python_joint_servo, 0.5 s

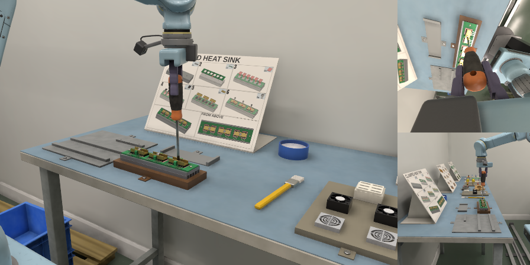R joints 28 12 5 93 -28 89 18, 469 -178 213, 1 -1 -100, -91 -41 0, 31. Torso joints 356. Base. Camera -156 -639 335, 81 52 -28, 54 -84 2
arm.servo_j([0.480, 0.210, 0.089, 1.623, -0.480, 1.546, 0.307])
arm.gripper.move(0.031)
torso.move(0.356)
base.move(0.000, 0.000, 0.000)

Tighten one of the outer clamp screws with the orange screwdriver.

arm.servo_j([0.415, 0.234, -0.022, 1.598, -0.452, 1.554, 0.967])
arm.gripper.move(0.022)
